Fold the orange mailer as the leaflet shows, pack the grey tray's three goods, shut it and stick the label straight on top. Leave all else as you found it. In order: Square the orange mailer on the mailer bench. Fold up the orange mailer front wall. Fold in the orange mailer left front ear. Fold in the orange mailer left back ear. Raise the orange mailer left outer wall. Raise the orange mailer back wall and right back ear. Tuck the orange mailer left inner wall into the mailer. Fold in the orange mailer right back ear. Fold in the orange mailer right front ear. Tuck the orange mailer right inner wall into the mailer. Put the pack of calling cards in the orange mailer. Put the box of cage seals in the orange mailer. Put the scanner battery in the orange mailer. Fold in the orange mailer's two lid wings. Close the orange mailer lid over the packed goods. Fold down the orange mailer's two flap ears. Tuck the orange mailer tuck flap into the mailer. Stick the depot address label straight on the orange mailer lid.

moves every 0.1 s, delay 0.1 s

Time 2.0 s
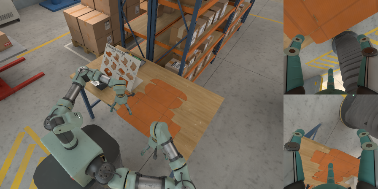C550 R524743344499600500423500564143t500418647i571541647m429541647e547711286 L468753427499600500577500436142t500582647i571459647m429459647e402697457

B510483506
B505492503
hold
hold
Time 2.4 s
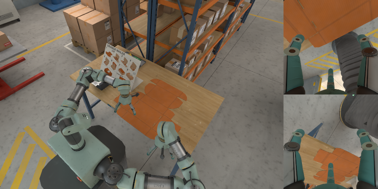C550 R531743345499600500422500563143t500418647i571541647m429541647e557711287 L474753426499600500578500437142t500582647i571459647m429459647e409697455

hold
hold
hold
hold
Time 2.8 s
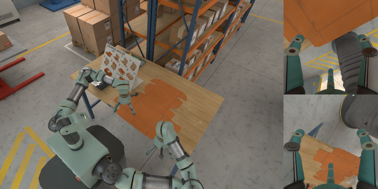C550 R530742345500600500422500563143t500418647i571541647m429541647e557711286 L473752426500600500578500437142t500582647i571459647m429459647e409697455

hold
hold
R504507518499504500500 L497504514499504500500
R511515535498508500500 L497510528498508500500
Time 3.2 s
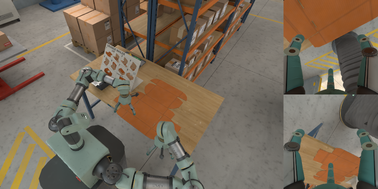C550 R530743345500600500423500563143t500418647i571541647m429541647e557711286 L473753426500600500577500437142t500582647i571459647m429459647e409697455

R515522549498511501500 L497515538498511501500
R515522551498512501500e502507541 L497515540498512501500e494505503
R515522550498512500500e500506541 L496514539498512501500e493507503
R515521548499512500500 L495513538498512500500
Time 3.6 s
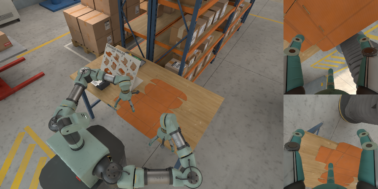C550 R536751362498600497432501573143t500418647i571541647m429541647e558714299 L473758440498600497568499427142t500582647i571459647m429459647e406699456

R515521548499512500500 L495514537498512500500
R515521549499512500500 L496513538499512500500
R516522550498512500500 L497514538499512501500
R516522550498512500500 L497514538498512501500
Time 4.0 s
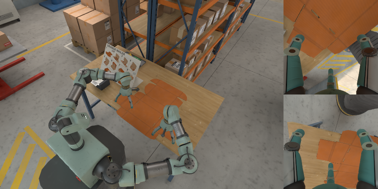C550 R542759380496600495444502583143t500418647i571541647m429541647e557717314 L472763454497600495556497417142t500582647i571459647m429459647e403701457

R515521549498512500500 L497514538498512501500
R515521549499512500500 L496514538498512500500
R515521548499512500500 L496514538499512500500
R514520545499511500500 L497513535499511500500
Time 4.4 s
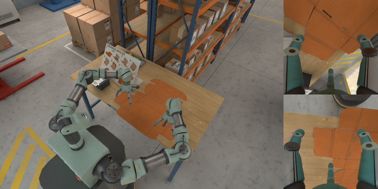C550 R548766396495600492456504590143t500418647i571541647m429541647e553720331 L471769467495600492544496411142t500582647i571459647m429459647e405704457

R509513530499507500500 L498508523499508501500
R504505514 L498503510
hold
hold
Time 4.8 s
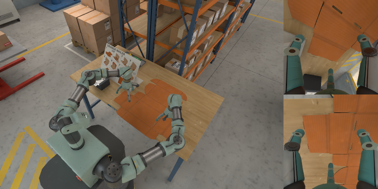C550 R552772409493599491465506593143t500418647i571541647m429541647e547722344 L471773477493599491535494406142t500582647i571459647m429459647e408706457

R499498498
hold
hold
R499498499
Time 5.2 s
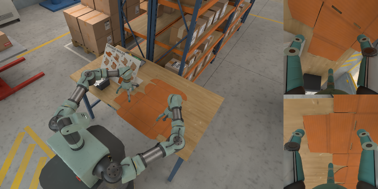C550 R552772409494599491465506593143t500418647i571541647m429541647e547722344 L471772476493599492535494406142t500582647i571459647m429459647e408706457

L499498498
hold
hold
hold
R501520499 L501520499
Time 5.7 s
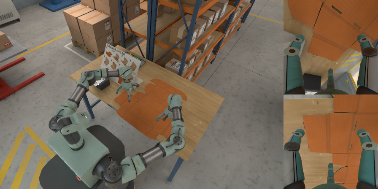C550 R552772409493599491465506594143t500418647i571541647m429541647e547722344 L471772476493599492535494406142t500582647i571459647m429459647e408706457

R503539499 L503539498
R502542498 L503542498
R501527499 L502527499
R499511499 L499510499
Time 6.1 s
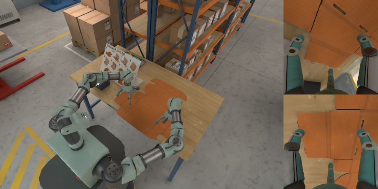C550 R553781408493599491465506593143t500418647i571541647m429541647e547729344 L471781476493599491535494406142t500582647i571459647m429459647e410712457

hold
L498503499
R500503499499500501500
Li498501501
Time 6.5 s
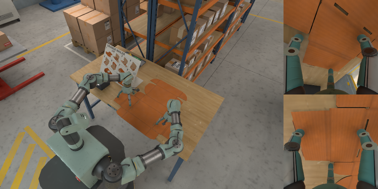C550 R553785408495600493465505594143t500418647i571541647m428541646e547730343 L472785476494600493535495406142t500582647i573458646m429459647e410714457

Rm501500501 L499502499499500501500
R499502499 Li498502501
hold
Rm501500500 Li498502501
R496500497 L497500495
